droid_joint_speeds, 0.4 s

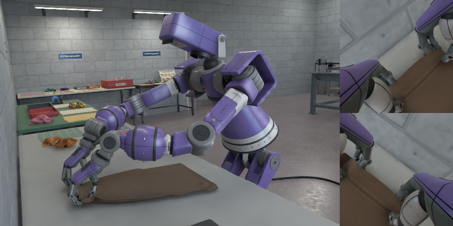R joints 95 21 -79 62 51 -51 41, 678 -70 816, -3 7 -100, 99 15 -2, 14, tips 16 37 121, 21 63 123, 4 68 124, -13 67 122. L joints 81 13 -46 60 34 -61 20, 677 62 815, -4 -7 -100, -97 23 2, 14, tips 16 -37 121, 21 -63 123, 4 -69 124, -13 -67 122. Torso joints 409. Base. Camera 832 980 1257, -47 -87 -18, -88 48 -5

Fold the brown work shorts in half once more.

[-0.02, 0.04, 0.00, 0.08, -0.03, -0.01, 0.05, 1.00, 0.000, 0.003, 0.000, 0.000, -0.011, 0.000, 0.000, -0.011, 0.001, 0.000, -0.012, 0.000, -0.04, 0.03, 0.00, 0.08, -0.02, -0.03, 0.04, 1.00, 0.003, -0.021, -0.008, -0.003, 0.016, -0.002, 0.000, 0.013, -0.002, 0.000, 0.008, 0.000, 0.000, 0.000, 0.000, 0.000]
